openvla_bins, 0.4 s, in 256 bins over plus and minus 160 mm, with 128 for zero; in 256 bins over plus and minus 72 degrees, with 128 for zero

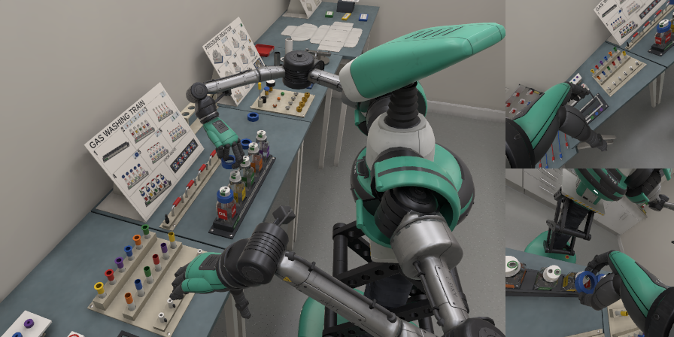R -71 -26 1220, 2 79 61, 73 40 -55, 42, tips 15 18 124, 24 74 125, 6 75 125, -10 42 56, -22 42 51. L -64 226 703, 3 79 62, 86 29 -41, 96, tips 15 12 123, 21 -106 124, 4 -106 125, -13 -107 122, -28 -104 102. Base. Camera 908, -2 -79 -62

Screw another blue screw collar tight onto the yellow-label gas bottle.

141 139 120 127 92 100 71 128 128 128 128 128 128 128 128 128 128 128 128 128 128 128 128 128 128 128 128 128 255 128 128 128 128 128 128 128 128 128 128 128 128 128 128 128 128 128 128
